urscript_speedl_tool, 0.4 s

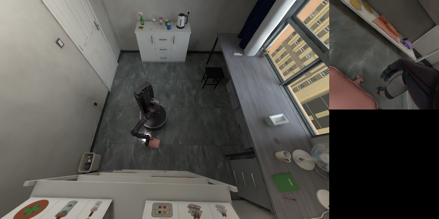R -293 1995 303, 1 100 3, -26 3 -97, 22, tips 12 23 104, 17 57 105, 3 57 105, -10 57 103, -23 59 92. Base. Camera 2148, 0 90 45, 100 0 0

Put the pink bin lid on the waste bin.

speedl(in_tool([-0.005, 0.014, 0.163, 0.00, 0.00, 0.00]), a=5)
rq_move(186)
set_thumb([0.000, 0.000, 0.000])
set_index([0.000, 0.000, 0.000])
set_middle([0.000, 0.000, 0.000])
set_ring([0.000, 0.000, 0.000])
set_little([0.000, 0.000, 0.000])
set_base([0.000, 0.000, 0.000])
